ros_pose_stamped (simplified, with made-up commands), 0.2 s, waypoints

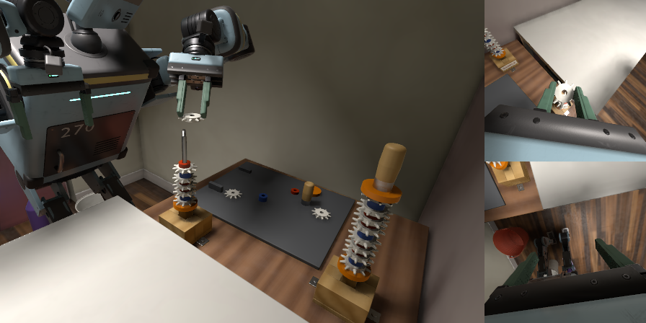R 291 -164 1007, 0 0 -100, 0 -100 0, 110. L 535 -19 1066, 41 -58 -71, -82 -58 0, 35. Base. Camera 903 -399 1208, -48 76 -43, 83 56 7
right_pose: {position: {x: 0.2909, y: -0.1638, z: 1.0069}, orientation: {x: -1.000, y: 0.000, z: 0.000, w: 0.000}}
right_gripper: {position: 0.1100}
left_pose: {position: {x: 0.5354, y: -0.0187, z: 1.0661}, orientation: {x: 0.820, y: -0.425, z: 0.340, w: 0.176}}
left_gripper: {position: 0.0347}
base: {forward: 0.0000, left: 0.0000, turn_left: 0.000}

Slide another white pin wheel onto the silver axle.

right_pose: {position: {x: 0.2911, y: -0.1636, z: 1.0069}, orientation: {x: -1.000, y: 0.000, z: 0.000, w: 0.000}}
left_pose: {position: {x: 0.5252, y: -0.0274, z: 1.0585}, orientation: {x: 0.814, y: -0.436, z: 0.338, w: 0.181}}
left_gripper: {position: 0.0000}
base: {forward: 0.0001, left: 0.0000, turn_left: 0.000}
